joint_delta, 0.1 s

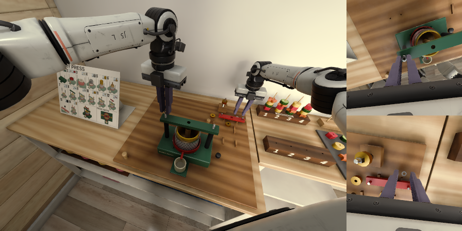R joints 89 43 -118 34 -66 73 20, 568 -515 48, 0 0 -100, -52 -85 0, 32. L joints 106 -7 -98 58 -72 90 22, 496 -76 232, 0 0 -100, -66 -75 0, 14. Torso joints 377. Base. Head -14 45. Camera 149 -19 549, 69 -17 -71, -24 -97 0

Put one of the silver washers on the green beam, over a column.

L496501498503498496496497 B500500500 E501500
